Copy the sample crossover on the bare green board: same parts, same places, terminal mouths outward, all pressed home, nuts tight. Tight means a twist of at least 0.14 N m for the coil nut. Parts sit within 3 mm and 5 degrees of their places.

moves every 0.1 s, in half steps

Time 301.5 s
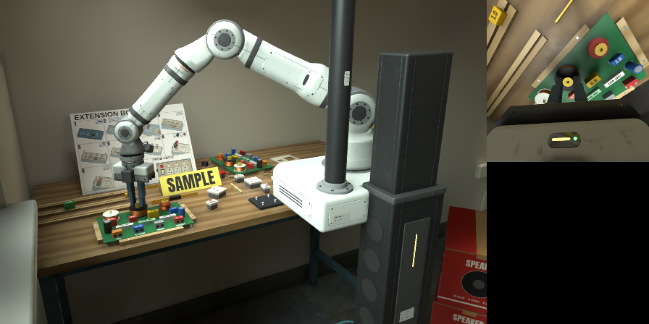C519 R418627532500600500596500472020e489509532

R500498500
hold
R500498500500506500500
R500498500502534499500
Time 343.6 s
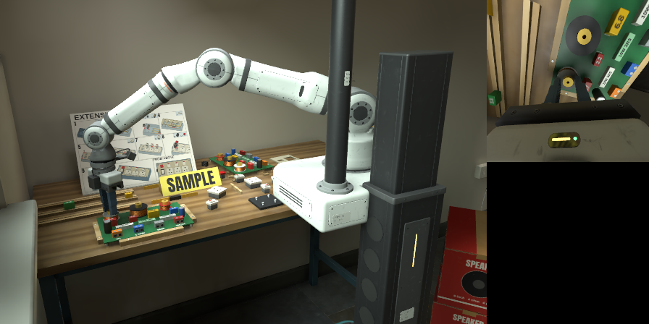C519 R399629523500600500581500441028e482527527

R500500500498386501500
R502500499500386500500
R500498500500386500500
R500498500499386498500
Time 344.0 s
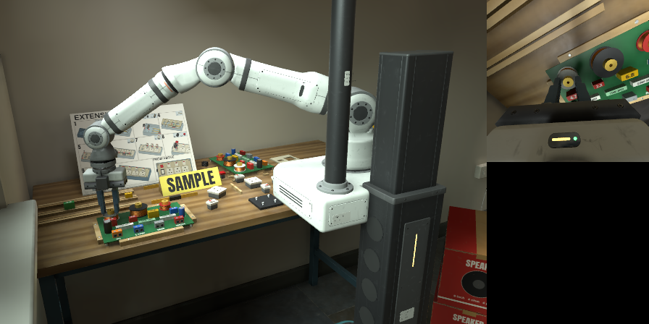C519 R399628523500600500598500520028e482526527

R500500500497386499500
R500500500498386501500
R500498500498386501500
R500498500500386500500
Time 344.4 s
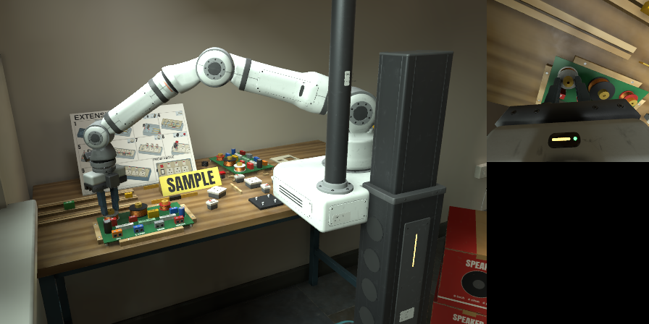C519 R399628523500600500561500579028e482526527

R500500500500386500500
R502500499500386500500
R502498499500386500500
R500498500499384498500
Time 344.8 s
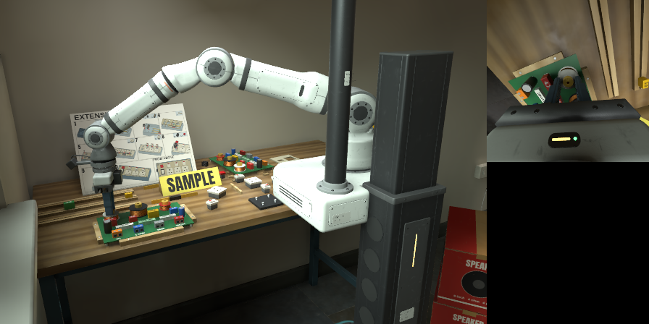C519 R400628523500600500473500596028e482526527

R500500500499384498500
R500500500498386501500
R500498500498386501500
R500498500500386500500
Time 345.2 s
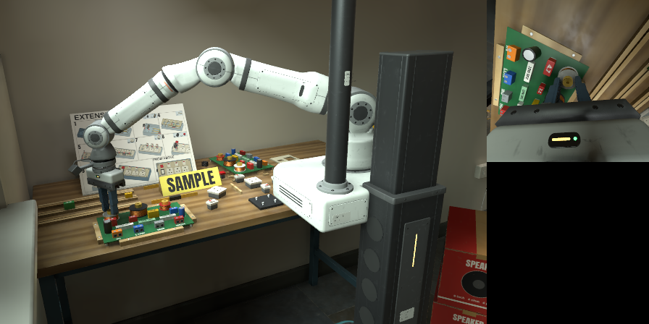C519 R399628523500600500411500546028e482526527

R500500500500386500500
R500500500500386500500
R500498500500386500500
R500500500498386501500
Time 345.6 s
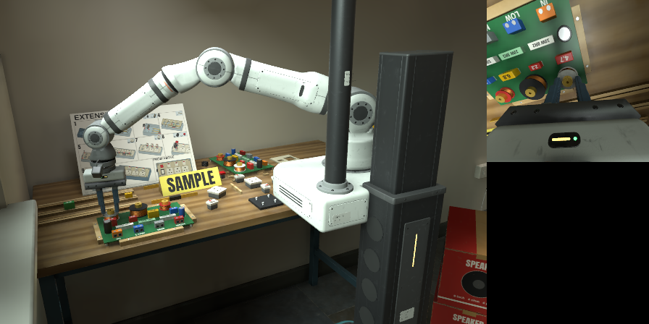C519 R399628523500600500406500466028e482526527

R500500500497386499500
R501498502500386500500
R500498500500386500500
R499498498500394500500
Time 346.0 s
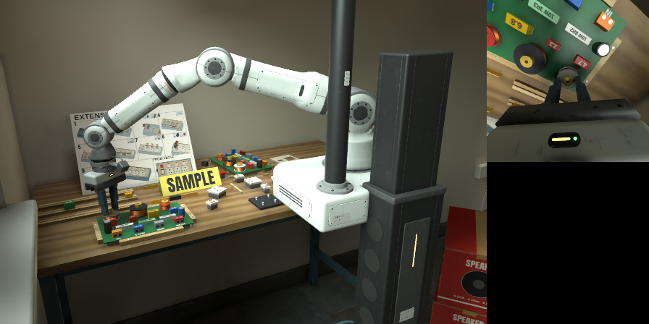C519 R399628523500600500461500408028e482526527

R500500500500432500500
R500500500500472500500
hold
R500500500500500500472
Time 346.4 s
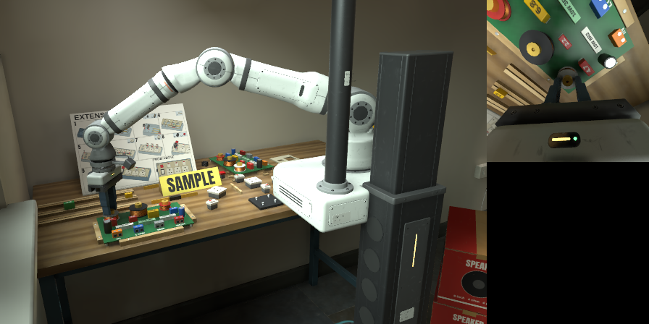C519 R399628523500600501481500402028e482526527

hold
hold
hold
hold
hold
